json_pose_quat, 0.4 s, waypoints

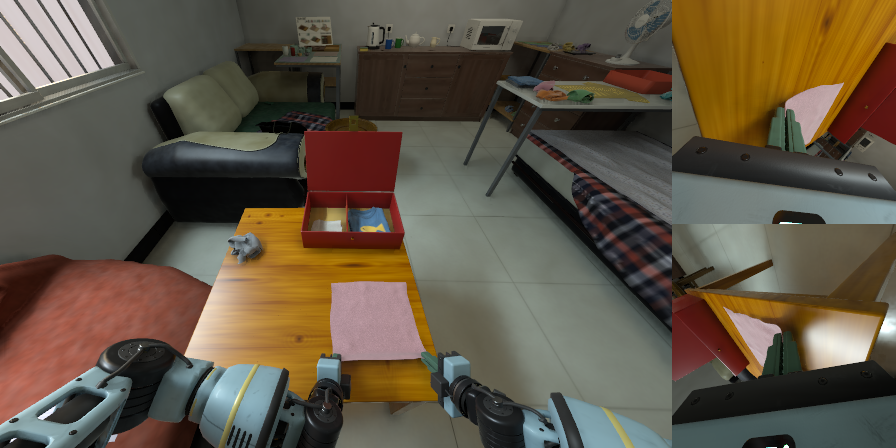R 385 -239 568, 67 21 -71, -73 1 -68, 2. L 381 -1 570, 67 -15 -72, 73 1 68, 2. Base. Head 0 45. Camera 220 0 1233, 71 0 -71, 0 -100 0
{"right": {"position": [0.385, -0.239, 0.568], "rotation": [0.330, -0.678, 0.630, -0.187], "gripper": 0.002}, "left": {"position": [0.381, -0.001, 0.570], "rotation": [0.309, 0.673, 0.640, 0.208], "gripper": 0.002}, "base": [0.000, 0.000, 0.000], "head": [-0.001, 0.786]}

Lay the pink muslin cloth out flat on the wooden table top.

{"right": {"position": [0.382, -0.240, 0.564], "rotation": [0.334, -0.677, 0.627, -0.192], "gripper": 0.003}, "left": {"position": [0.377, -0.001, 0.567], "rotation": [0.312, 0.672, 0.636, 0.214], "gripper": 0.000}, "head": [0.001, 0.786]}
